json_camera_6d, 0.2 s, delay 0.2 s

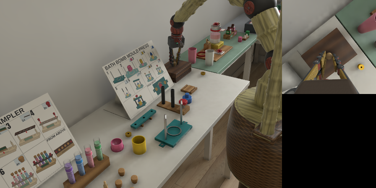R 214 -204 1752, 2 76 65, 96 -20 21, 23. Base. Camera 820, -8 -86 -51
{"arm": {"position": [0.214, -0.204, 1.752], "rotation": [-0.289, -0.620, 0.730, 0.957, -0.205, 0.205], "gripper": 0.023}, "base": [0.000, 0.000, 0.000]}

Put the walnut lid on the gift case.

{"arm": {"position": [0.214, -0.199, 1.755], "rotation": [-0.289, -0.620, 0.729, 0.957, -0.205, 0.205], "gripper": 0.013}, "base": [0.000, 0.000, 0.000]}
